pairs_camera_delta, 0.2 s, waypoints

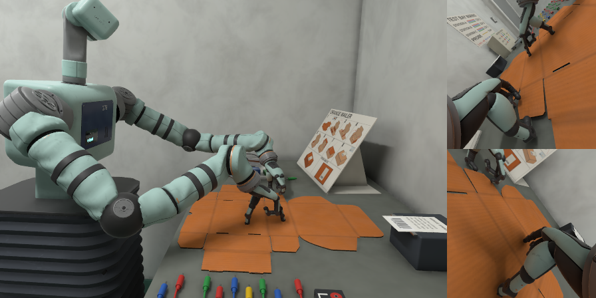R 115 194 818, 0 98 20, 98 -4 18, 62, tips 13 -12 102, 12 89 103, 5 37 63. L 181 155 1023, 8 100 5, -42 -1 91, 23, tips 12 -14 91, 14 -63 91, 5 -37 62. Base. Camera 368, 0 -98 -20

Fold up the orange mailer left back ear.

R: position x=+0 y=+12 z=+2 rotation rx=+0.0 ry=+0.1 rz=+0.2 grip=-15 thumb thumb_x=+3 thumb_y=+6 thumb_z=+1 index index_x=+1 index_y=-15 index_z=+4 middle middle_x=+0 middle_y=+0 middle_z=+0 | L: position x=+0 y=-19 z=-12 rotation rx=-0.2 ry=+0.0 rz=+0.0 grip=-2 thumb thumb_x=+3 thumb_y=-2 thumb_z=+0 index index_x=+0 index_y=+0 index_z=+0 middle middle_x=-1 middle_y=+0 middle_z=+0 | base forward=+0 left=+0 turn_left=+0.0
